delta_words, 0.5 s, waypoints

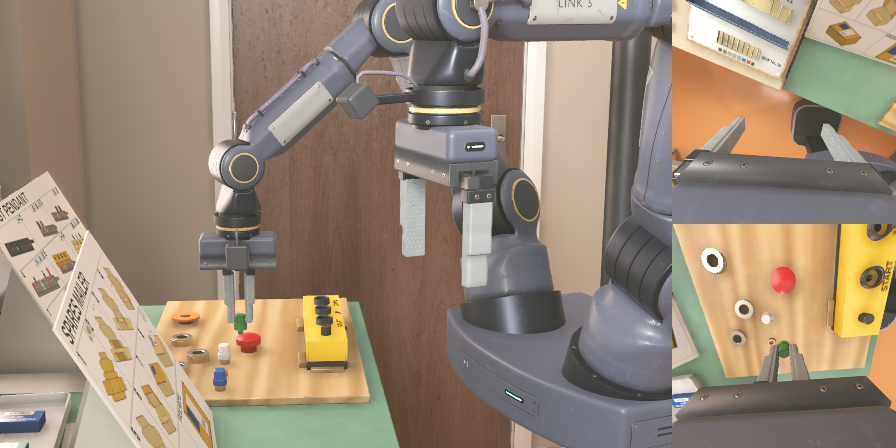R -144 420 1385, 0 100 -1, 100 0 5, 15. L 95 206 851, 0 100 0, -36 0 93, 110. Base. Camera 523, 0 20 98, 100 0 0

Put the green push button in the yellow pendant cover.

R right 97 up 21 away 73 tipaway 0 close 15 L right 0 B500500500
